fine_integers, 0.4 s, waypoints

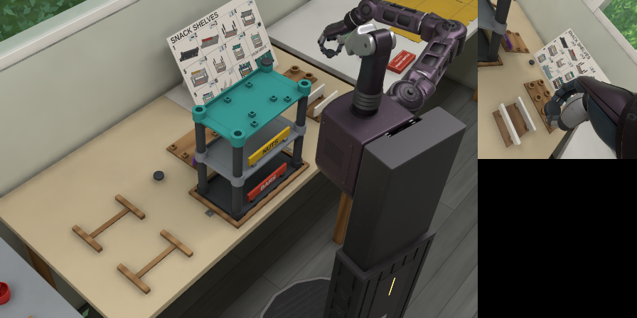R 504 -328 239, 3 1 -100, 78 62 3, 26, tips 13 20 104, 20 58 105, 5 58 105, -8 36 47, -18 35 43. Base. Camera -668 874 1405, 57 -41 -71, -58 -82 1
50428,-32772,23851,13521,28111,357,2565,1262,2009,10433,2007,5824,10490,509,5845,10472,-817,3586,4688,-1832,3473,4299,0,0,0

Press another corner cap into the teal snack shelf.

45352,-24669,28761,9903,29743,430,1068,1462,3409,10033,1905,5077,10299,505,5178,10271,-822,3597,4658,-1804,3476,4306,-2,-11,-1
